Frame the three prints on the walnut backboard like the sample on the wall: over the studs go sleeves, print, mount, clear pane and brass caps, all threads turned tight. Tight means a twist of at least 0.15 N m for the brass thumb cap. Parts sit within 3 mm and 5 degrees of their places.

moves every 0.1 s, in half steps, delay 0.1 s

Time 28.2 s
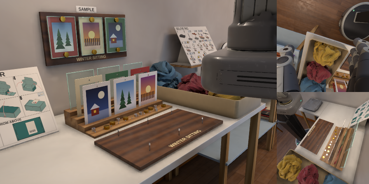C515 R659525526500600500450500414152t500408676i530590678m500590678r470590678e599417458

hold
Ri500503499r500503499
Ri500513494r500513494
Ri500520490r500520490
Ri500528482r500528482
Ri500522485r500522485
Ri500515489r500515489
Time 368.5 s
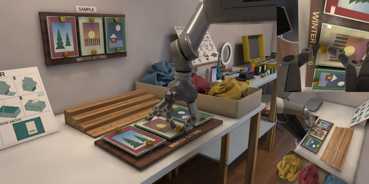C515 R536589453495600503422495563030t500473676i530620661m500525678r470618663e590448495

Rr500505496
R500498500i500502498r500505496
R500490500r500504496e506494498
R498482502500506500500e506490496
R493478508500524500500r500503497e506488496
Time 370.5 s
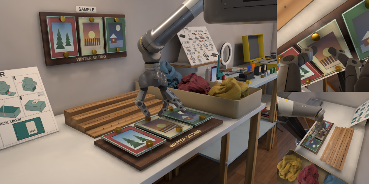C515 R512584478504600499600496499030t500472676i530624657m500525678r470618663e585454496

R474506526502578496500e470500504
R478512522502562498500e474502504
R487518513500534498500e486514501
R498520504500512500500e494520500
R500516500
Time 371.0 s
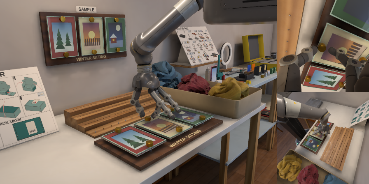C515 R507588483505600498588494453030t500472676i530624657m500525678r470619662e580457496

R500512498
R500506500
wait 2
Rt500501500m500499500
Rt500506500m500495500
hold
Rt500506500m500495500
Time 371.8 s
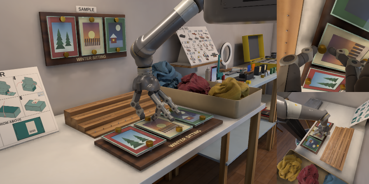C515 R507589482505600498588495453026t500474676i530624657m500524678r470619662e580458496

Rt500500499m500495500
Rm500495500
Rt500508497i500499501m500492497r500505495
Rt500518494i500495505m500480491r500502498
Rt500527490i500493506m500468484r500498501
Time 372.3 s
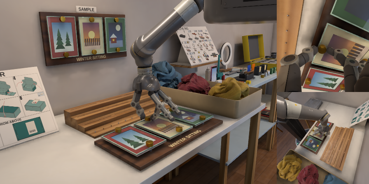C515 R507589482505600498588495453020t500475676i530624657m500519678r470619662e580458496

R500500500500510500500t500527489i500493506m500466483r500495504
R502500500500524500500i500492506r500495504
R502500500500534500500i500492506r500497502e502496500
R502500500500536500500i500492506m500466483r500498502
R502500500500528500500i500492505r500498501
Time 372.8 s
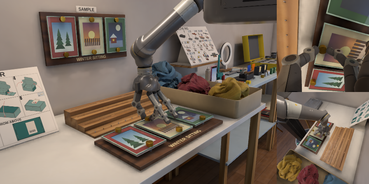C515 R507589483504600497578495437018t500478676i530613667m500519677r470610669e579457496

Rt500525489i500492505r500498501
R500500498
Ri500493504
Rt500524490m500467484r500505497
Rt500512496i500499500m500483494r500503498
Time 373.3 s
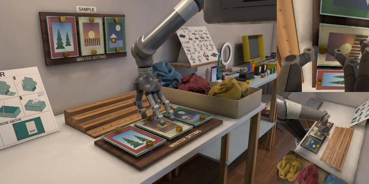C515 R507589483504600497572495431018t500478676i530602673m500519677r470603673e579457496

Rt500499500i500504498m500500501r500501500
Rt500498500m500501500
R500500498t500497500m500503500
Rt500497499m500504499
Ri500502498r500503498
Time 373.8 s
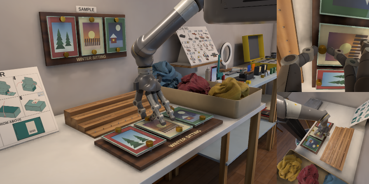C515 R507589483504600497572495431024t500474676i530605672m500521678r470603673e579457496

hold
Rt500499500i500505497r500507496
Ri500511492m500501501r500508495
Ri500513491m500501501r500513490
R500498500i500512491m500501501r500509493
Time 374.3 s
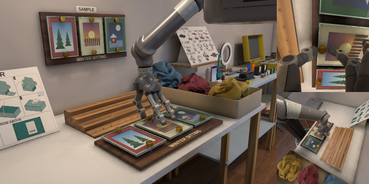C515 R507589482504600497572495431029t500472675i530615665m500525678r470611668e579457496

Ri500508493m500501500r500510492e500502500
Ri500504496r500509493
Ri500502498r500507494
Ri500503497r500504496
R500494500i500503497
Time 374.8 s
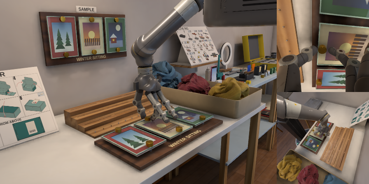C515 R507589482504600497572495431030t500472675i530620661m500525678r470623659e580457496

R500484500i500503497r500503497
R511478511500498500500i500503497r500503497
R530478528500494500500i500506494r500503497e536482497
R551484548500488500500e555488494
R568494563500484500500r500506495e565494491
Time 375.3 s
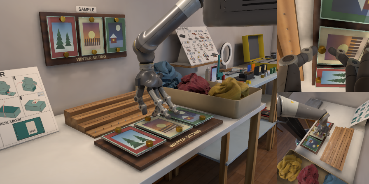C515 R512584487504600497574495433030t500472675i530618663m500526678r470618663e587452496

R577500570500484500500e571498487
R577500572500484500500e569496485
R571502567500484500500e555498486
R564508559500486498500e545508487
R543516539500490498500
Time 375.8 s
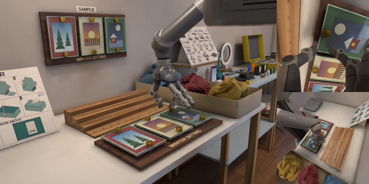C515 R532584506504600497584495446030t500472675i530619662m500526678r470624657e604453492

R521520520
R506520506
R500516500
R500508500
R500502500
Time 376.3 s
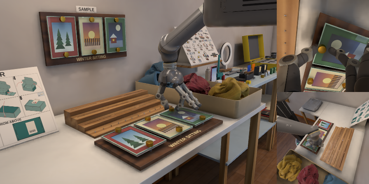C515 R536589510505600497585494448030t500472675i530619662m500526678r470624657e605456492

hold
hold
Rt500504500m500496500
hold
Rm500496500
Rt500499500m500495500
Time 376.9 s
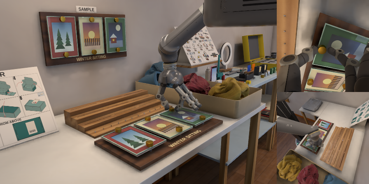C515 R536589510505600498585494448024t500474676i530619662m500522678r470624657e605456492

hold
Rm500495500
Rt500505499i500505495m500494498
Rt500515495i500502498m500480491r500497503
Rt500523491i500498501m500468484r500493506
Rt500524490i500495504m500466482r500491508
R498500500500502500500i500495504m500466482r500492506
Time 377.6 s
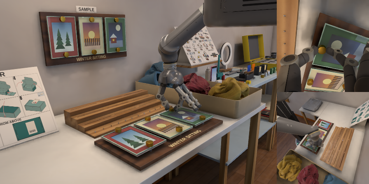C515 R536589510505600498585494448018t500476675i530615665m500517677r470620661e605456492

R500500500500516500500i500497502r500492506
R500498500500530500500i500497502r500493505e500498500
R500500500500536500500
R500500500500534502500i500497502
R498500500500520500500
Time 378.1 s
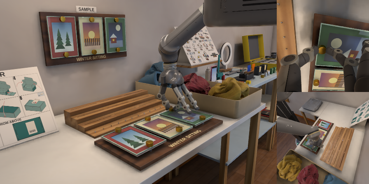C515 R536589510504600497572494431018t500476675i530609670m500518677r470607671e605455492

hold
R498500498500500500500
hold
Rt500516494i500499501m500475489r500501499
Rt500505499i500499500m500492498r500501500
Rt500499500i500501500m500501500
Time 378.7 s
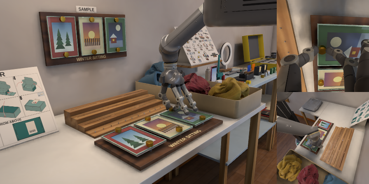C515 R536589510504600496568494427018t500476675i530607671m500518677r470605672e604454492

R498498498t500498500m500502500r500502499
Rt500497499m500502499
Rr500499501
Rr500499500
Rt500501500
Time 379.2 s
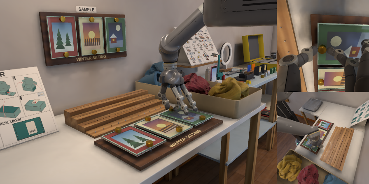C515 R536589510504600496568494427025t500473675i530608670m500521677r470606671e604454492

Rr500501500
hold
hold
hold
R500492500
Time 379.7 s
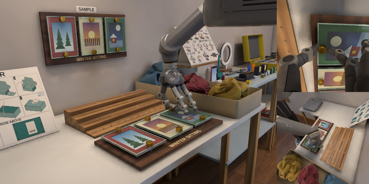C515 R536589510504600496568494427024t500474675i530608670m500521677r470605672e604454492

R500482500e510492497
R500472500i500502499m500502500r500503499
R500466500t500499501i500509493m500504501r500510493
R500470500i500510492r500512491
R500478500i500510491m500503501r500511491
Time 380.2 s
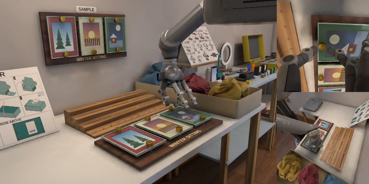C515 R536583510504600497568495427026t500474675i530612668m500523677r470611668e606449492

R500488500t500499500i500511491
R500496500t500499500r500507494
hold
Ri500508493
Ri500504496m500501500
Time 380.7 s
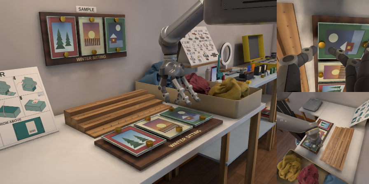C515 R536580510504600496568494427029t500472676i530619662m500525678r470616664e606448491

Rt500491504m500510503
Rt500471507i500502498m500531506
Rt500448504i500503497m500551503
Rt500444497i500503497m500552497
Rt500461495i500503497m500538494
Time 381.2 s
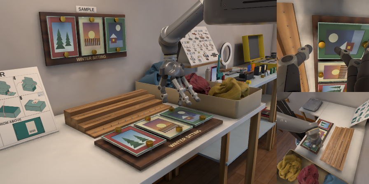C515 R536580510504600496568494427100t500439683i530620661m500563684r470616664e606448491

Ri500503497
Rt500488496i500506494
Rt500493497
Rt500501498m500496500r500509492
R500500494t500511499m500488500
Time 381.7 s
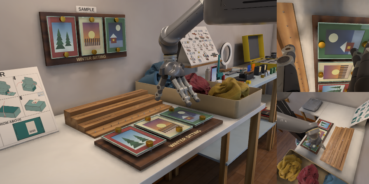C515 R536580510504600496568494427152t500408676i530618662m500590678r470616664e606448491

R499500486r500508493
R500500478500496500500t500510499m500490499
R500500474500492500500t500508499m500490499
R500498472500490500500t500508500m500489500
R500498470500486500500t500507500m500488500
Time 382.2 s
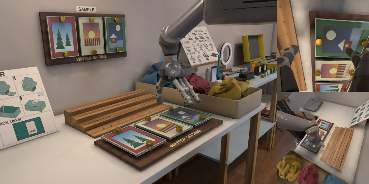C515 R536580505504600496571495430126t500423676i530619662m500572678r470622659e606446491

R500500472500486500500t500507500m500488500e504502498
R500500472500486500500t500507500m500488500e504504498
R500500472500486500500t500507500m500488500e500500500
R500500472500488500500t500508500m500488500e500498500
R498500470500490500500t500509500m500488497
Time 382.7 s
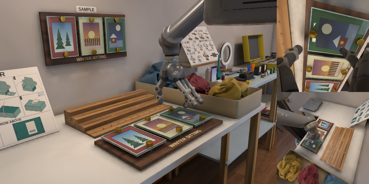C515 R536580497505600497580495440099t500432676i530619662m500555678r470622659e607446491

R500500472500490500500t500509500m500488492
R500500472500488500500t500510499m500488486
R500500472500490500500t500510500m500488485e500500500
R500500472498490500500t500510500m500489490e500502500
R500500470498490500500t500511496m500489495e500504500
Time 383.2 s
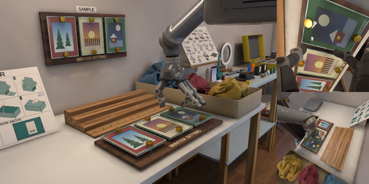C515 R536580489505600498585495448066t500445676i530619662m500535663r470622659e607445491

R498500472500490500500t500512490e500504500
R498500472500488500500t500512485e494500502
R500500472500488500500t500512485e494500502
R500500470500490500500t500510490e496500502
R500500472500490500500t500508495e494502502
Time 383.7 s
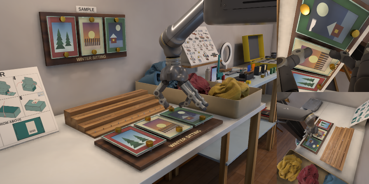C515 R536580481505600498591495458039t500464660i530619662m500526660r470622659e606446491

R500498472500490498500t500506499e496504502
R500500472500490498500t500495504m500498499
R498500472500490500500t500502501i500503497m500490496r500499500
R500500472498490500500t500503500i500508493m500501500r500503497
R500500472498488500500m500502501r500504496
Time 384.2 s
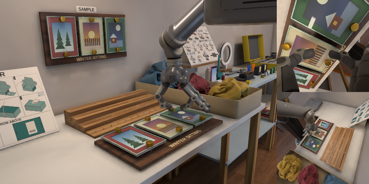C515 R536580473506600499594494467030t500468659i530618663m500521658r470620661e604446492

R500500472500488500500m500505502r500503497
R500500472500490500500i500502498r500503497e496508502
R498500470500490500500e498510502
R500500472500490500500r500503497
R500498472500490500500
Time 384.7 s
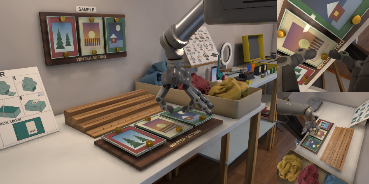C515 R536581465506600499597494477030t500472658i530625657m500525660r470619662e602448492

R500498472500490500500r500506495
R500500472500492500500r500507494
R498500472500494500500e490510503
R498500472498496498500e492514503
R500502474e492514503
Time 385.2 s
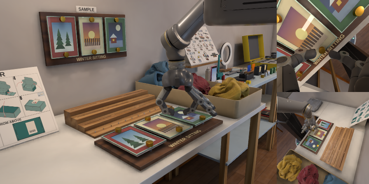C515 R536580457506600500599494485030t500472658i530625657m500525660r470624658e600450493

R500502478500498500500e492506503
R501502484
R501504490500500500500
R500504498
R500506500
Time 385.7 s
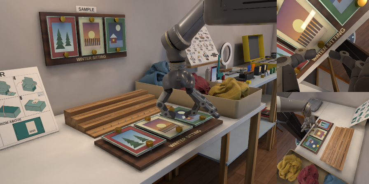C515 R536581453506600500599494486030t500472658i530625657m500525660r470624657e598451494

R500506500
R500506500
R500508500
R500510500
R500514500
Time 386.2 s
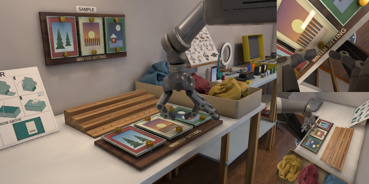C515 R536583453506600500599494486030t500472658i530625657m500525660r470624657e598453494

R500516500e502518500
R500518500
R500514500
R500508500
R500504500
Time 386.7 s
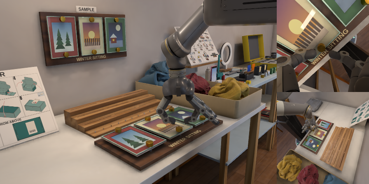C515 R536587453506600500599494486030t500472658i530625657m500525660r470624657e597457494

hold
hold
R500506500
R498514500
R498520502
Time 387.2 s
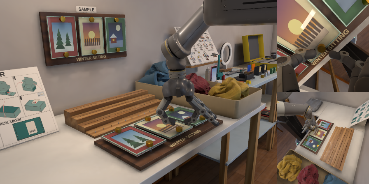C515 R536589453506600500599494486030t500472658i530625657m500525660r470624657e597458494

R500520500e508520499
R500516500
R500512500
hold
hold
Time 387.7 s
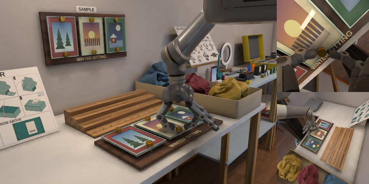C515 R536593453506600499599494486030t500472658i530625657m500525660r470624657e597462494

hold
Rt500504500m500496500
Rt500505500m500495500
Rt500505500
Rt500504500m500495500
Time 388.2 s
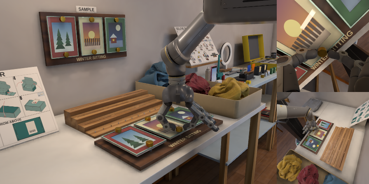C515 R536593453506600500599494486021t500476658i530625657m500520660r470624657e597462494

R500500500t500498500m500495500
Rt500499500m500499500
Rt500505497i500496503m500492496r500498502
Rt500512494i500493506m500483490r500495505
R500500500500502500500t500515492i500493506m500478487r500491508
R498500500500512502500i500492506r500491507
R498502500498524502500t500513494i500492506m500481490r500492506
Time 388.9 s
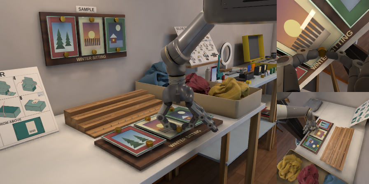C515 R536593453506600500599494484017t500477657i530618662m500517658r470618663e598462494

R498502500498532500500i500492506r500492506e516512495
R498502500500536500500i500492505r500492505
R500502498500536500500i500492505m500480489r500493504
R500504498500534500500t500513493i500493504m500479488r500497502e514512495
R498504498500524500500i500492504m500478488r500495503
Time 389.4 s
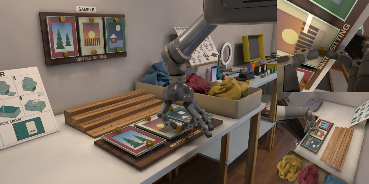C515 R536592453505600497589494456016t500478657i530606671m500518659r470606671e602464492

Ri500493504r500494503
Ri500493503r500496502
Ri500494503r500496502
R498504498500504500500r500496502
R498504498500520500500e510510497
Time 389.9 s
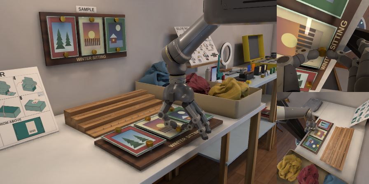C515 R536592453505600497586494450016t500478657i530596676m500518659r470601674e602465492

R498504498500536500500
R498504498500542500500r500497501e517520491
R498504498498540500500
R498504498498526500500
hold
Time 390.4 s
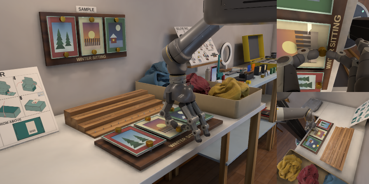C515 R536592453504600495568494427017t500478657i530595676m500518659r470595676e606467491

hold
R500504500t500510495m500482491r500499500
R500502500t500504498m500493497r500499500
Rt500499500m500501500r500501500
R500500500t500498500m500502500r500501500
Rt500496500m500504500
Rt500495500m500505500
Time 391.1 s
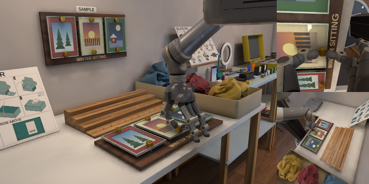C515 R536592453504600495567494426019t500477657i530595676m500519659r470596676e606467491

Rt500495500i500515492m500505500r500514492
Ri500517491r500519489
Ri500521487m500503501r500523485
R500492498i500515489r500517488
R498484500500498500500t500500501i500512490r500511492e504490500
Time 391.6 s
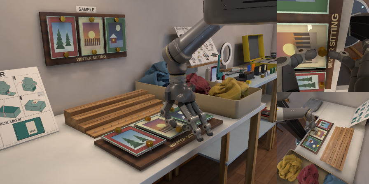C515 R536592453504600495566494425029t500472657i530613666m500525660r470616664e606466491

R496474504500490500500i500508493r500506495e498482502
R491470509502476502500i500505496e494470506
R483478519500448504500i500503498r500501499e479468509
R476492526500424504500r500504496e467472512
R472498530500414504500r500504496e465478511
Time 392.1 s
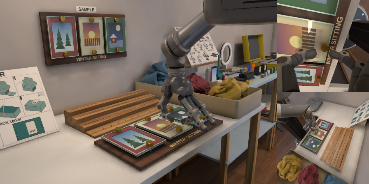C515 R533586456503600496586495449030t500472658i530625657m500526660r470622660e603459493

R472500530500412504500e471480510
R472500530500412504500r500504496e473484508
R472500530502414504500r500503497e471484508
R472500530502414504500e473484506
R472500530502412504500e475486506
